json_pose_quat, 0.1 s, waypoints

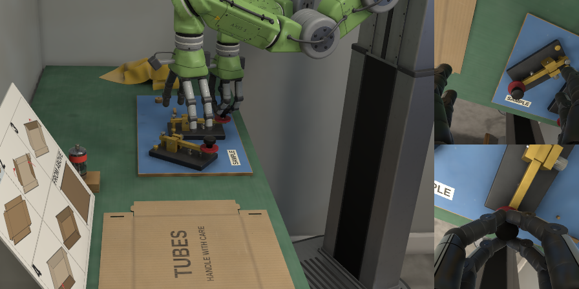R 420 -27 82, 0 0 -100, 11 -99 0, 0, tips 19 -6 145, 18 6 145, -18 6 145, -18 -7 146. L 608 149 167, 0 0 -100, 0 -100 0, 126, tips 18 74 147, 18 -74 147, -18 -74 147, -18 74 147. Base. Camera 1149 1320 705, -42 -80 -43, -89 45 5
{"right": {"position": [0.420, -0.027, 0.082], "rotation": [0.000, -0.999, -0.054, -0.002], "gripper": 0.000, "thumb": [0.019, -0.006, 0.145], "index": [0.018, 0.006, 0.145], "middle": [-0.018, 0.006, 0.145], "ring": [-0.018, -0.007, 0.146]}, "left": {"position": [0.608, 0.149, 0.167], "rotation": [0.000, 1.000, 0.000, -0.001], "gripper": 0.126, "thumb": [0.018, 0.074, 0.147], "index": [0.018, -0.074, 0.147], "middle": [-0.018, -0.074, 0.147], "ring": [-0.018, 0.074, 0.147]}, "base": [0.000, 0.000, 0.000]}

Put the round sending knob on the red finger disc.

{"right": {"position": [0.421, -0.028, 0.081], "rotation": [0.000, -0.956, 0.293, -0.002], "thumb": [0.018, 0.003, 0.141], "index": [0.018, -0.008, 0.138], "middle": [-0.018, -0.008, 0.139], "ring": [-0.018, 0.009, 0.138]}, "left": {"position": [0.608, 0.148, 0.167]}}
